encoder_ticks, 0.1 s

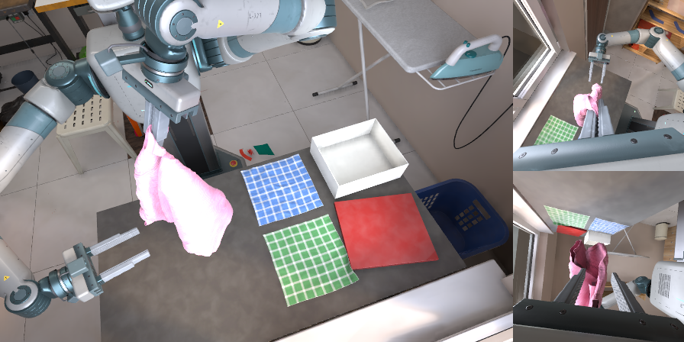R joints 79 47 -86 83 -16 71 -89, 596 -120 292, -30 94 -17, -95 -30 5, 61. L joints 129 27 -87 85 130 -88 12, 549 29 591, 7 -41 -91, -82 -54 18, 3. Torso joints 639. Base. Camera 948 153 1048, -53 9 -85, 28 96 -7
2942,2585,1073,2994,1863,2859,1033,61,3514,2357,1062,3020,3532,1051,2189,3,639,0,0,2048

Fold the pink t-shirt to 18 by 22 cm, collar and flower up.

2942,2585,1074,2995,1862,2859,1033,61,3514,2356,1062,3019,3532,1050,2188,0,639,0,0,2048
